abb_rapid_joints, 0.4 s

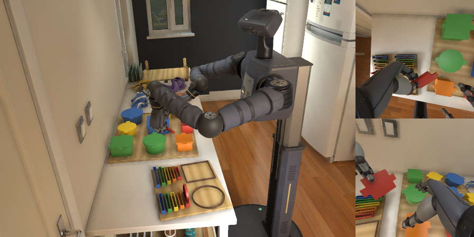R joints 61 46 -74 139 26 -89 116, 459 -90 203, 22 43 -87, 92 -39 4, 96, tips 15 -10 123, 21 104 125, 4 104 126, -12 105 122, -28 103 103. L joints 83 26 -75 85 90 -96 99, 523 42 238, -51 -50 -70, -56 -42 71, 0, tips 15 -42 124, 23 -54 125, 6 -54 125, -10 -42 56, -22 -41 51. Torso joints 782. Base. Camera 563 1279 894, -7 -89 -45, -99 11 -5
T_ROB_R: MoveAbsJ [60.5,46.3,-73.7,138.6,25.7,-89.5,115.7], vmax, fine, tool0;
T_ROB_R: g_MoveTo 96.0;
T_ROB_R: Set_thumb [15.1,-10.2,123.4];
T_ROB_R: Set_index [21.4,104.1,124.7];
T_ROB_R: Set_middle [4.5,104.1,125.5];
T_ROB_R: Set_ring [-12.5,104.7,122.1];
T_ROB_R: Set_little [-28.0,102.5,103.3];
T_ROB_L: MoveAbsJ [82.7,26.2,-74.7,85.2,90.3,-96.1,99.1], vmax, fine, tool0;
T_ROB_L: g_MoveTo 0.0;
T_ROB_L: Set_thumb [14.9,-42.4,124.0];
T_ROB_L: Set_index [23.3,-54.0,125.0];
T_ROB_L: Set_middle [6.4,-54.0,124.8];
T_ROB_L: Set_ring [-10.0,-41.9,56.5];
T_ROB_L: Set_little [-21.7,-41.5,51.3];
Set_torso [782.3];
Set_base [0.0,0.0,0.0];

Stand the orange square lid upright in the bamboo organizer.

T_ROB_R: MoveAbsJ [60.8,47.6,-79.2,137.3,27.2,-89.3,103.0], vmax, fine, tool0;
T_ROB_R: Set_thumb [15.3,-10.4,123.4];
T_ROB_R: Set_index [21.3,104.2,125.1];
T_ROB_R: Set_middle [4.5,104.3,125.5];
T_ROB_R: Set_ring [-12.4,104.9,122.0];
T_ROB_R: Set_little [-27.7,102.8,102.7];
T_ROB_L: MoveAbsJ [80.0,30.1,-75.7,88.6,85.1,-91.6,82.1], vmax, fine, tool0;
T_ROB_L: Set_thumb [22.0,-84.8,96.7];
T_ROB_L: Set_index [18.7,-32.9,113.9];
T_ROB_L: Set_middle [4.4,-33.9,112.8];
T_ROB_L: Set_ring [-10.4,-41.4,57.0];
T_ROB_L: Set_little [-21.1,-40.6,52.0];
